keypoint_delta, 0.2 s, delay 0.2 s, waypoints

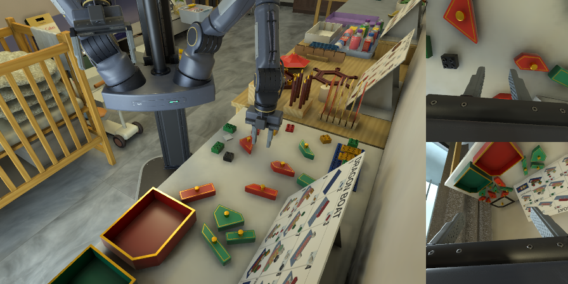R -263 255 641, 17 77 -61, 96 0 27, 110. L 145 594 732, -2 100 -5, 91 -1 -42, 39. Base. Camera 692, -2 63 78, 100 3 0

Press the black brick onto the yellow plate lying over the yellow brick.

R500499499500502502500502502 L444505517496500494496500495 B500500500
